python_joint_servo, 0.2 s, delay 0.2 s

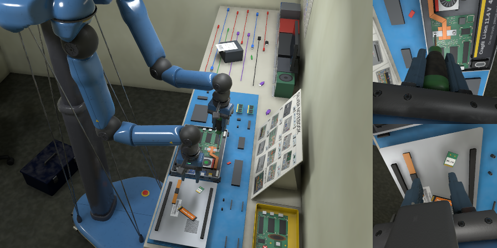R joints 5 1 104 0 -105 -95, 436 -249 110, 0 0 -100, 100 -1 0, 44. L joints -27 22 86 0 -108 101, 511 -3 168, 0 0 -100, -96 27 0, 30. Torso joints 835. Base. Camera 624 -1194 1259, -16 73 -67, 98 20 -1
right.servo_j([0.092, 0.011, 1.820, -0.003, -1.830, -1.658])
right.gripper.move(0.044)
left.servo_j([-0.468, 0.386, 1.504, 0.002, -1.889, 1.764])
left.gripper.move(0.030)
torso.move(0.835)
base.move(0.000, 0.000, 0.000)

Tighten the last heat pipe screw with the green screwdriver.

right.servo_j([0.092, 0.012, 1.820, -0.003, -1.831, -1.658])
left.servo_j([-0.469, 0.392, 1.491, 0.003, -1.887, 0.804])
left.gripper.move(0.020)
